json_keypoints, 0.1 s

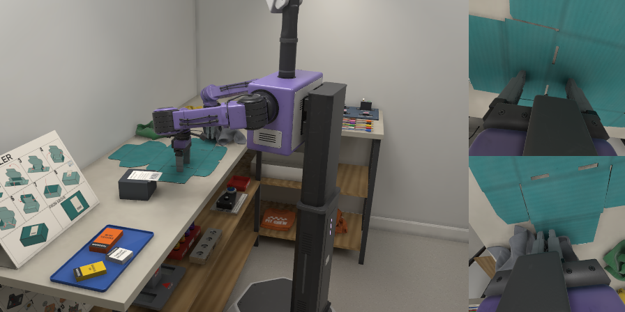R 528 -258 44, 0 0 -100, 96 28 0, 11. L 475 63 15, 0 0 -100, 27 -96 0, 83. Base. Camera -545 1547 768, 43 -82 -37, -88 -47 1
{"right": {"points": [528.5, -258.2, 164.0, 513.6, -262.4, 44.1, 543.0, -254.0, 44.0]}, "left": {"points": [475.1, 62.9, 135.1, 489.3, 13.2, 15.2, 461.3, 112.5, 15.0]}, "base": [0.0, 0.0, 0.000]}

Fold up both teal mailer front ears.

{"right": {"points": [529.8, -261.7, 165.9, 518.0, -265.8, 45.8, 542.4, -258.9, 45.9]}, "left": {"points": [465.3, 91.9, 129.0, 479.8, 41.6, 9.1, 451.5, 141.7, 8.8]}}
